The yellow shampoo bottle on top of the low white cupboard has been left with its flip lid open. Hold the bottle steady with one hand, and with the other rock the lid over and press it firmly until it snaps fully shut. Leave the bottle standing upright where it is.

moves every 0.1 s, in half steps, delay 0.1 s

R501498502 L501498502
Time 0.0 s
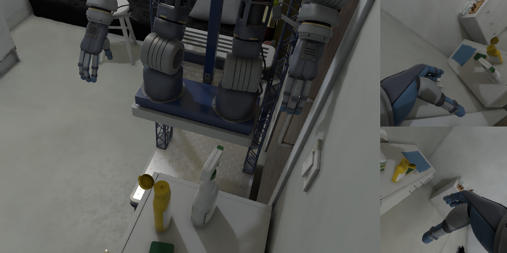C547 R449642429500600500471500404081t513490603i518589604m503590605r489590602e501586520 L562618387500600500529500596081t513510603i518411604m503411605r489410602e557581490

Rt500499500i500502500
Rt500493497i500508496m500505498r500502499
Rt499486493i500515491m500512493r500508496
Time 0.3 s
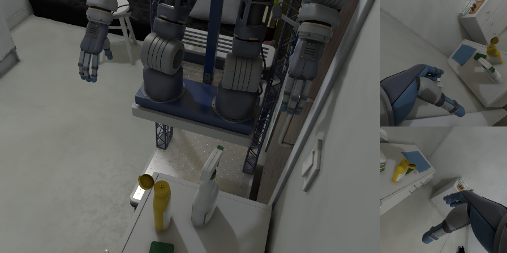C547 R449642429500600500471500404081t512489603i518589604m503590605r489590602e501586520 L562618387500600500529500596081t513510603i518411604m503411605r489410602e557581490

Rt500483489i500518489m500516490r500516490
Rt499486489i500516487m500516488r500517489
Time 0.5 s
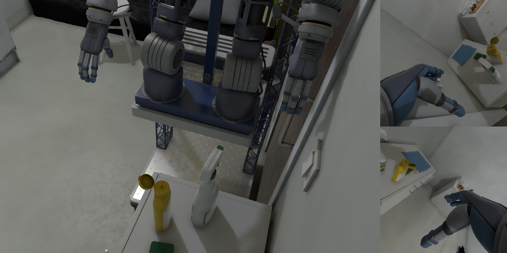C547 R449642429500600500471500404081t512481600i518596601m503597602r489594600e501586520 L562618387500600500529500596081t513510603i518411604m503411605r489410602e557581490

R501500502t500492492i500509492m500511491r500511492
Rt500496495i500506494r500508493
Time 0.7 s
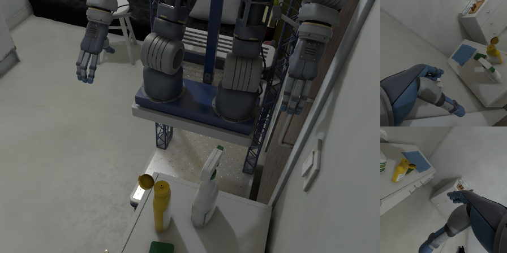C547 R449642429500600500471500404081t512473594i518605596m503605596r489604594e501586520 L562618387500600500529500596081t513510603i518411604m503411605r489410602e557581490

Ri500503497r500504496
hold
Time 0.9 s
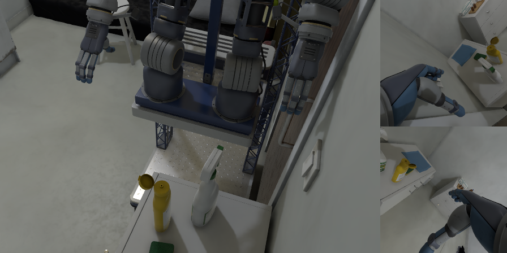C547 R449642429500600500471500404081t512470590i518609591m503610591r489609589e501586520 L562618387500600500529500596081t513510603i518411604m503411605r489410602e557581490

R501508489499500496500 L485502498500504500500
R502526470497498490500 L458508493500508500500
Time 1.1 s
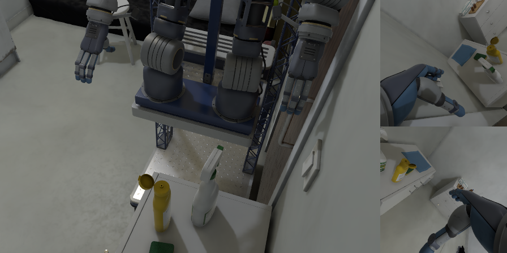C547 R449642429500600500471500404081t512469589i518610590m503610591r489611588e501586520 L562618387500600500529500596081t513510603i518411604m503411605r489410602e557581490

R504546449497496484500 L428514490500514500500
R506558434496496478500 L408520485499520498500
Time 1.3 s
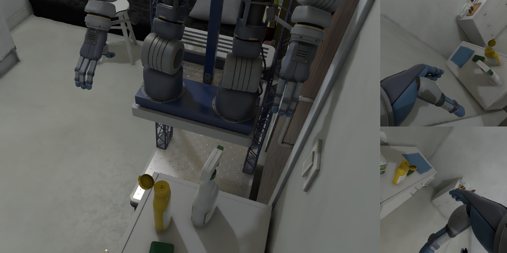C547 R450646425505600499472500404081t512469589i518610590m503611591r489611588e499584518 L556619385500600500533500595081t513510603i518411604m503411605r489410602e558581489

R505566426495496476500 L397524482501522498500
R507570425495496474500 L394524481502524499500
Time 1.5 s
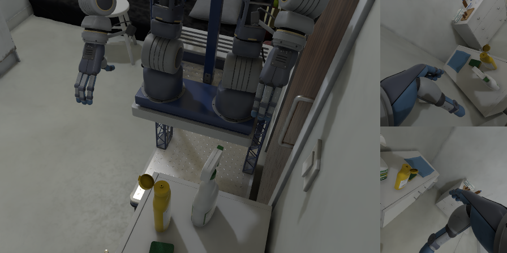C547 R451652417514599498474502403081t512469589i518610590m503611591r489611588e492581511 L546622383501600500540499592081t513510603i518411604m503411605r489410602e558580488

R509570424496496472500 L395526483502526499500
R512570426496496472500 L395528483500526500500
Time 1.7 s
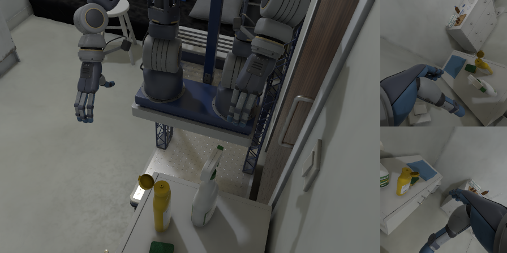C547 R452660409523597497476503403081t512469589i518610590m503611591r489611588e484578501 L534624381501600501548498588081t513510603i518411604m503411605r489410602e557579484

R512570428493496471500 L395530483500526500500
R514570427493496469500 L397532482500528500500
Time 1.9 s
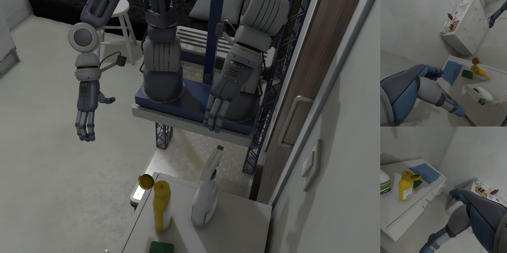C547 R453666403531595497477504403081t512469589i518610590m503611591r489611588e480577486 L526627380502600501554498584081t513510603i518411604m503411605r489410602e556578479

R514570427493496469500 L399536484501530498500
R516572428492494467500e477548344 L399538484501532498500
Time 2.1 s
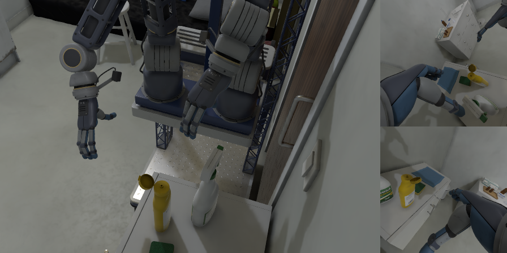C547 R455675393544590496480505402081t512469589i518610590m503611591r489611588e480578468 L512631377503600501565497576081t513510603i518411604m503411605r489410602e555577473

R520570434492494465500e466558362 L402542485500534500500
R522568439492496465500e462566378 L404546485500536500500
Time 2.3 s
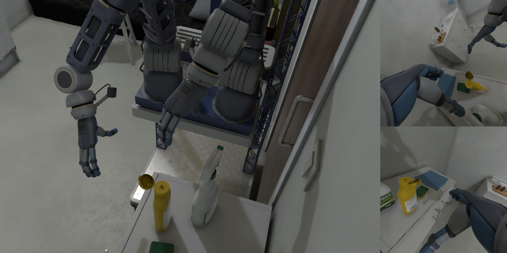C547 R458683385555583495483505402081t512469589i518610590m503611591r489611588e478583451 L501636375504600502574496568081t513510603i518411604m503411605r489410602e552577466

R525564445492496465500 L410552485501536498500
R527560450494494464500 L415554487501538498500
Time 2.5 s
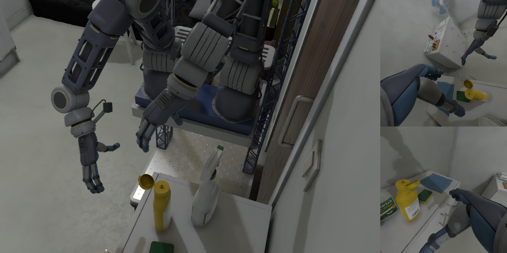C547 R460690378565575494485505401081t512469589i518610590m503611591r489611588e475590437 L491641373505600501582495557081t513510603i518411604m503411605r489410602e548577458

R529556458494494464500 L426556488502538499500
R531554464494496464500 L436558490502538499500
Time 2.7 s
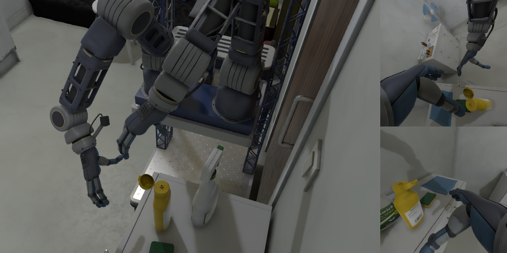C547 R464696373575566494488504401081t512469589i518610590m503611591r489611588e470598427 L482647371506600501589494545081t513510603i518411604m503411605r489410602e543578450

R533550470494496464500 L448560492501538498500
R534546475494494464500 L457562494499538498500
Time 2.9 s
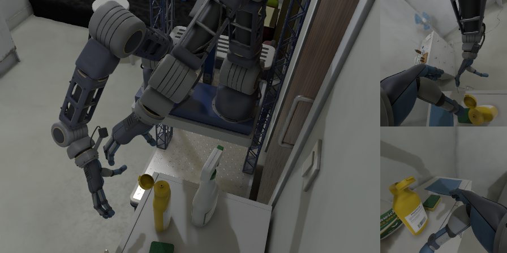C547 R467702369583555494491504401081t512469589i518610590m503611591r489611588e466606420 L475654370507600501595493532081t513510603i518411604m503411605r489410602e539580443

R532540482492494467500 L470560496500536500500
R530534489493496471500 L479554498502532499500
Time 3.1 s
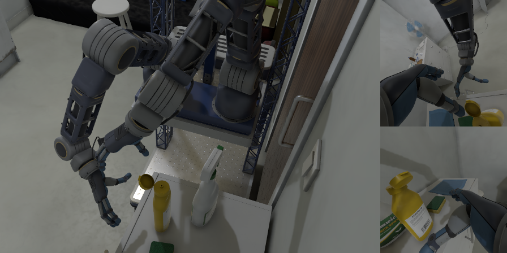C547 R471706367590544495493502400081t512469589i518610590m503611591r489611588e462614414 L471661369508600500598492518081t513510603i518411604m503411605r489410602e535582436

R527526494495496474500 L487546500502526499500
R524520497498496478500 L496538501499522498500
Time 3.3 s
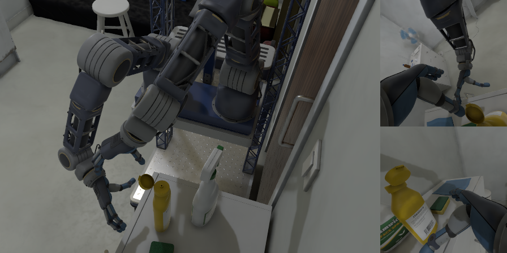C547 R474709366594534496495501400081t512469589i518610590m503611591r489611588e459621410 L469667369508600500599492507081t513510603i518411604m503411605r489410602e533585430

R516512499498498486500 L499524502500514500500
L501510502500506500500
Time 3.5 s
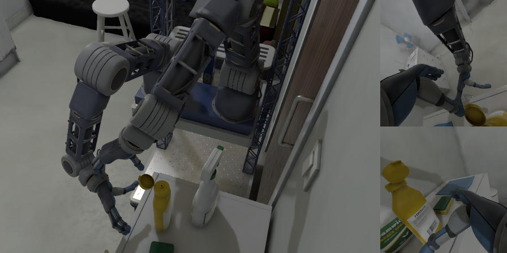C547 R477711365596527497497500400081t512469589i518610590m503611591r489611588e457626408 L469670369509600499600491500081t513510603i518411604m503411605r489410602e532587427

R502498501
hold
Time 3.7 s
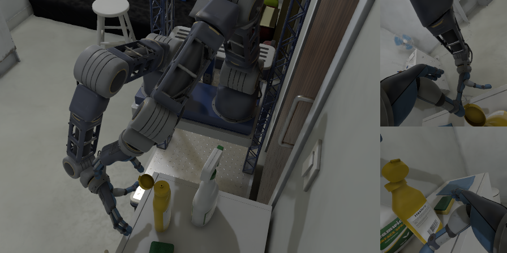C547 R477712365597526497496500400081t512469589i518610590m503611591r489611588e456627408 L469671369508600500600492498081t513510603i518411604m503411605r489410602e532587426

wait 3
R501496502 L503496503
hold
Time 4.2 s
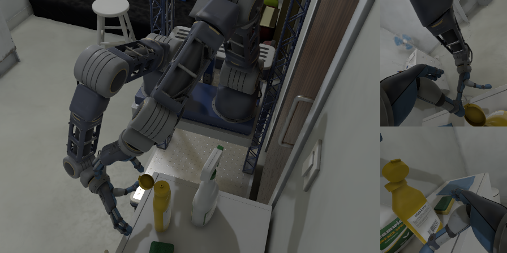C547 R477712365597526497496500400081t512469589i518610590m503611591r489611588e456627408 L469671369509600500600491498081t513510603i518411604m503411605r489410602e532587426

hold
R507500502i500498501m500499501r500499501
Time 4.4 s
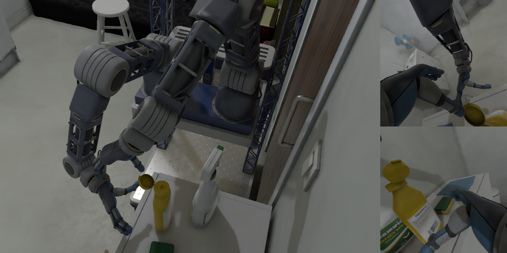C547 R477711365597526497496500400081t512469589i518610590m503611591r489611588e457627408 L469671369509600500600491498081t513510603i518411604m503411605r489410602e532587426

R536502502t500507507i500487510m500488509r500488509e522500491
R567506501t500512509e538498487
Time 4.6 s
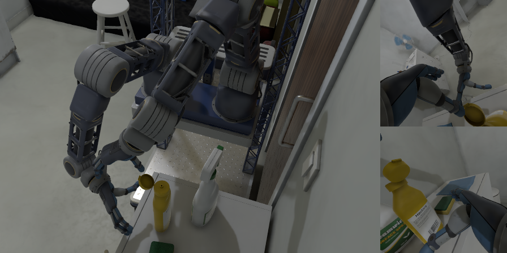C547 R477711365596526496496500400081t512469589i518610590m503610591r489611588e457627408 L469671369509600500600491498081t513510603i518411604m503411605r489410602e532587426

R576506503i500487509m500488509r500488509e540496488
R565502502t500507505i500485508m500488508r500488508
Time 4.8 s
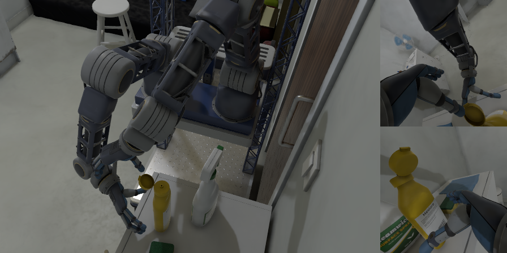C547 R484712365597526497496500400081t512474594i518602597m503603597r489603594e461626406 L469671369509600500600491499081t513510603i518411604m503411605r489410602e532587426

R546500501i500486506m500488506r500488506
R530500502t500503502i500486504m500487504r500487504
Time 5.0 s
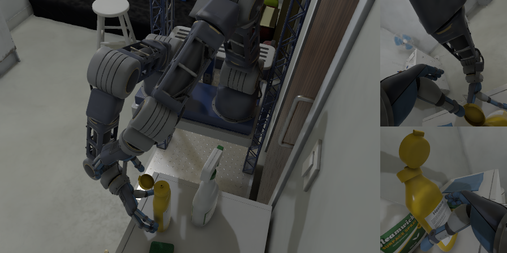C547 R493713365597526497496500400081t512481599i518592603m503595603r489595600e464626406 L469671369509600500600491498081t513510603i518411604m503411605r489410602e532587426

Rt500504502i500489501m500487501r500487501 L501498502
R504498501t500507503i500495500m500490500r500493500
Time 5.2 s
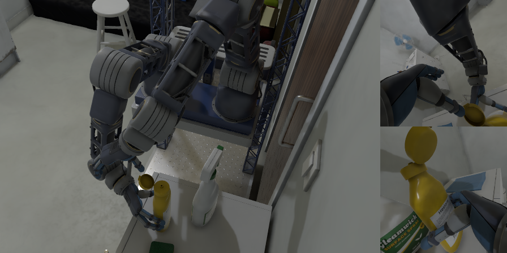C547 R494713365596526496496500400081t512482600i518585605m503589605r489589602e466626405 L469671369509600500600491498081t513510603i518411604m503411605r489410602e532587426

Rt500508504i500502500m500495500r500495500
Rt500512503m500497500r500497500
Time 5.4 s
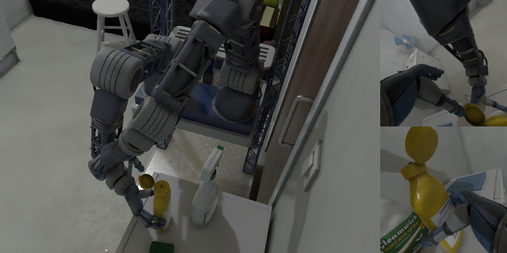C547 R495713365596526496496500400081t512487602i517580605m503580605r489582602e466625405 L469671369509600500600491499081t513510603i518411604m503411605r489410602e532587426

Rt500511502
R501498502t500509501
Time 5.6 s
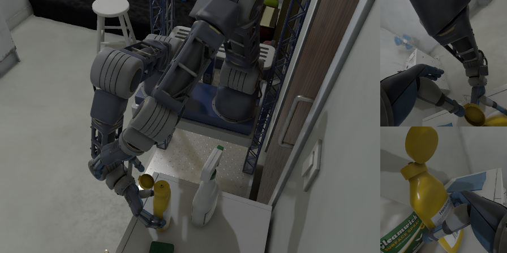C547 R495713365596526497496500400076t512493604i518583605m503579605r489580602e466625405 L469671369509600500600491499081t513510603i518411604m503411605r489410602e532587426

Rt500504501i500498500r500499500 Lt515493502i501494498m500497500
Rt500504502i500497501m500498500 Lt540468497i502483491m500486497r499494498
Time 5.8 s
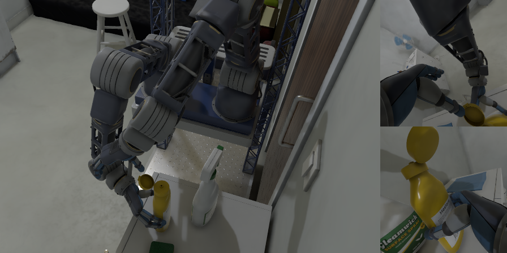C547 R495713365596526497496500400073t512496604i518584605m503579605r489580602e466625405 L469671369509600500600491498081t513510603i518411604m503410605r489410602e532587426

Lt550442483i503476485m500477493r498483492
Ri500499500 Lt534424466i504474479m500471487r497478488
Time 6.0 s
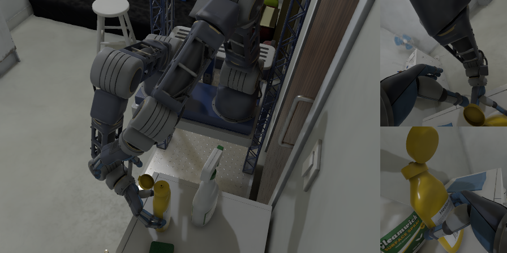C547 R495713365596526496496500400074t512494604i518582606m503579605r489580602e466625405 L469671369509600500600491498081t538496605i519402600m503403604r489407601e532587426

Rt501506501m500499500 Lt502430461m500477487r497477484
Ri500499500 Lt486453472r498486490
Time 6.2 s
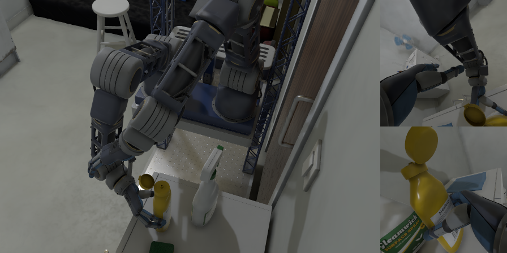C547 R495713365597526496496500400074t512494604i518583606m503579605r489580602e466625405 L469671369509600500600491498060t565461591i520390592m503388599r488395596e532587426

Rt500506501 Lt483476486i501497497m500493494r499494495
Rm500498500 Lt491494498i497506506m500503502
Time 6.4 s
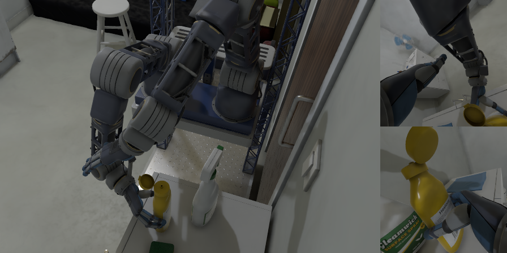C547 R495713365596526496496500400073t513495605i518582605m503579605r489581602e466625405 L469671369509600500600491498027t555419565i522383585m503376591r486382586e532587426

Rt500504501 Lt494510508i492531520m500538516r500519512
Ri500498500 Lt490524511i493560522m500576503r503557512
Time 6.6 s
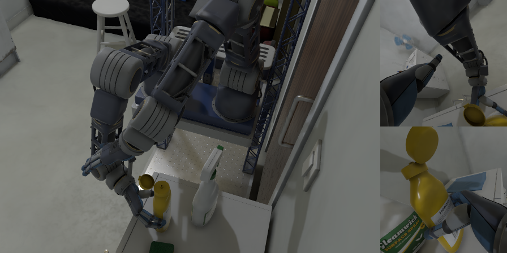C547 R495713365596526496496500400073t513495605i518583605m503579605r489581602e466625405 L469671369509600500600491498021t550415564i521385588m503377592r486383586e532587426

Lt481534507i496568513m502580472r505579486
Ri500499500 Lt473538498i499546503m502552459r505564458
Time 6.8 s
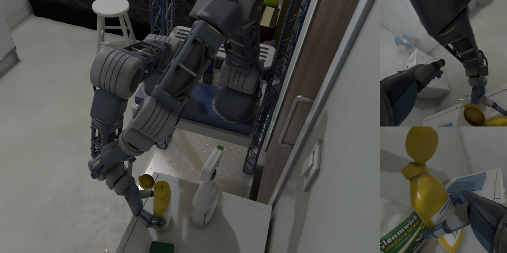C547 R495713365597526496496500400073t513495605i518582605m503579605r489581602e466625405 L469671369509600500600491498000t543429573i515423607m502430603r487418601e532587426

Rt500505501 Li499520497m502518469
Lt487515495i500508498
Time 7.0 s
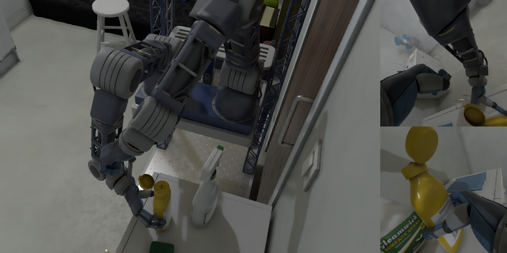C547 R495713365596526496496500400073t513495605i518582605m503579605r489581602e466625405 L469671369509600500600491498000t528451572i515454606m505462570r491465569e532587426

Lt494506497m500501495
Lt497501497
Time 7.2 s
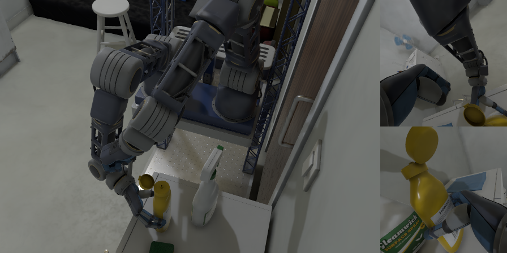C547 R495713365596526496496500400073t513495605i518582605m503579605r489581602e466625405 L469671369509600500600491498000t520461570i514457605m505463565r491466557e532587426

Rt500510501i500496501m500496500r500497501 L503500503t498501499i500502499
Rt500516502i500493502m500495500r500496501 L508510506500504500500t499501499
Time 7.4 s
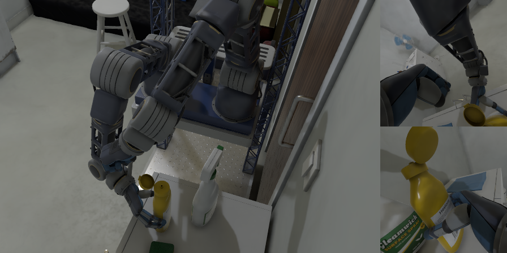C547 R495713365596526496496500400073t513495605i518582605m503579605r489581602e466625405 L469671369509600500600491498000t519462569i514458605m505463563r491466556e532587426

Ri500493501 L512522507500506500500t499501499
Rm500494500r500497500 L518538503i500501500
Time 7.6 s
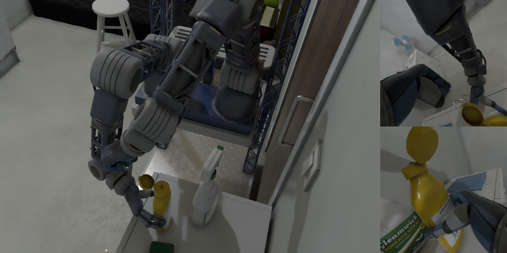C547 R495713365596526496496500400071t513496605i518581606m503579605r489580602e466625405 L470673369509600499600491497000t518462568i514460604m505464562r491466556e532587426

L525546499i500500501
L534538496
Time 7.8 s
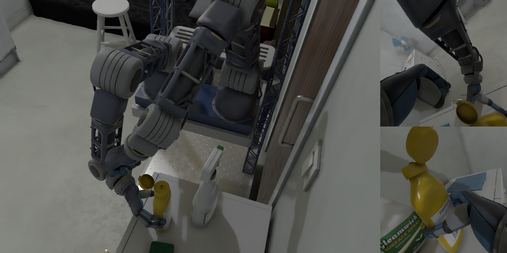C547 R495713365596526496496500400070t512496605i518580606m503579605r489580602e466625405 L471676369509600499600491496000t518463568i514460604m505464562r491466556e533588424

Rr500496500 L538518495
L540494494
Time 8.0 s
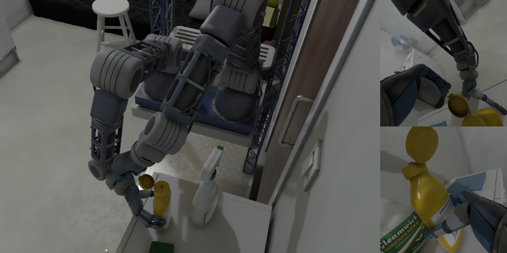C547 R495713365597526496496500400070t513496605i518580606m503578605r489580602e466625405 L474680369509600499600491496000t518463568i515460604m505464562r491466556e534588423

L540474494501500502500
R501498502 L544466493500500506500
